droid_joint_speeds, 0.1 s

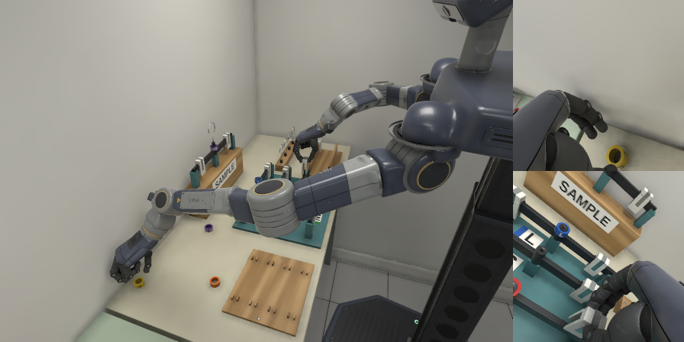R joints 42 77 -90 118 45 -80 66, 449 -89 148, 0 0 -100, 98 20 0, 13, tips 16 32 124, 24 60 126, 7 60 125, -10 43 56, -22 41 51. L joints 41 79 -103 33 52 -54 74, 657 541 49, 4 7 -100, -48 -87 -9, 38, tips 15 -20 125, 24 -73 126, 6 -74 125, -10 -40 66, -22 -39 59. Torso joints 589. Base. Camera 66 819 698, 47 -71 -52, -84 -53 -3

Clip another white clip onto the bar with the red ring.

[0.07, -0.21, -0.22, -0.06, -0.26, 0.12, 0.07, 1.00, 0.000, 0.000, 0.000, 0.000, 0.000, 0.000, 0.000, 0.000, 0.000, 0.000, 0.000, 0.000, 0.000, 0.000, 0.000, 0.00, 0.00, 0.00, 0.00, 0.00, 0.00, 0.00, 0.60, 0.000, 0.000, 0.000, 0.000, 0.000, 0.000, 0.000, 0.000, 0.000, 0.000, 0.000, 0.000, 0.000, 0.000, 0.000, 0.000, 0.000, 0.000, 0.00]
